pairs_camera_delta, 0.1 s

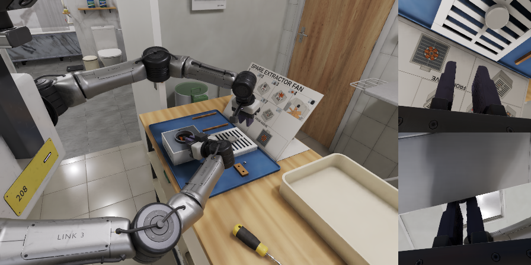R -33 35 832, -62 -20 76, -77 37 -53, 9. L 191 -50 885, 19 67 71, -72 -40 56, 24. Base. Camera 598, 1 -82 -57

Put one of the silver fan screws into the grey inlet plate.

R: position x=+1 y=-1 z=+0 rotation rx=+0.2 ry=+0.0 rz=+0.1 grip=-9 | L: position x=+0 y=+0 z=+0
